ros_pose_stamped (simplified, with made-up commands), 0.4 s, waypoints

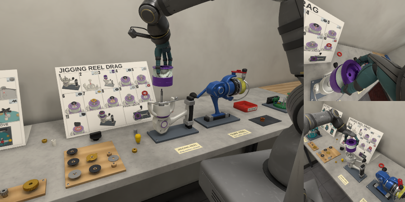R 467 200 272, 0 0 -100, 76 -65 0, 65, tips 13 1 105, 20 79 106, 5 77 105. Base. Camera -198 400 390, 92 -22 -33, -23 -97 -1
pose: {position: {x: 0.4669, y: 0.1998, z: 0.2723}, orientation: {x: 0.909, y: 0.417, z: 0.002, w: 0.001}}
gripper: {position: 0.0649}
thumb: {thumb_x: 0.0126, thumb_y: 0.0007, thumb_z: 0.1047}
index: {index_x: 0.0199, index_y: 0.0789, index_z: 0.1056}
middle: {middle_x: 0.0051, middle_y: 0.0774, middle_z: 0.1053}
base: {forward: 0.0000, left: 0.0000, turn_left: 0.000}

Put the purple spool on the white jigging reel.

pose: {position: {x: 0.4641, y: 0.2030, z: 0.2655}, orientation: {x: 0.913, y: 0.408, z: 0.002, w: 0.000}}
gripper: {position: 0.0509}
thumb: {thumb_x: 0.0136, thumb_y: 0.0189, thumb_z: 0.1055}
index: {index_x: 0.0191, index_y: 0.0684, index_z: 0.1066}
middle: {middle_x: 0.0052, middle_y: 0.0670, middle_z: 0.1042}
base: {forward: 0.0000, left: 0.0001, turn_left: 0.000}
